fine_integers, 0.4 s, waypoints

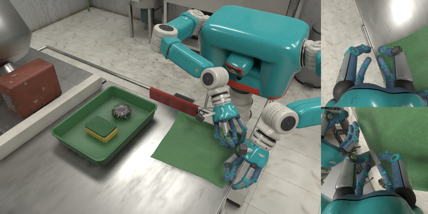R 577 149 36, 41 59 -69, -86 0 -51, 26, tips 0 -19 123, 20 0 123, 0 20 123, -20 0 123. L 704 202 28, 59 -20 -78, 28 -85 44, 26, tips 0 20 123, 20 0 123, 0 -20 123, -20 0 123. Camera 1172 270 672, -63 -42 -65, -55 83 0
57687,14892,3567,-17956,15020,933,2562,0,-1934,12281,1954,0,12310,0,1968,12308,-2015,0,12307,70363,20169,2778,26126,5863,7947,2635,0,1977,12312,1955,0,12292,0,-1998,12337,-1979,0,12315

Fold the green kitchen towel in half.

57682,14931,2119,-17945,15027,926,2606,0,-1931,12285,1970,0,12310,0,1971,12303,-2064,0,12260,70344,20255,1584,26127,5866,7942,2647,0,1936,12273,1944,0,12295,0,-2026,12348,-2010,0,12299
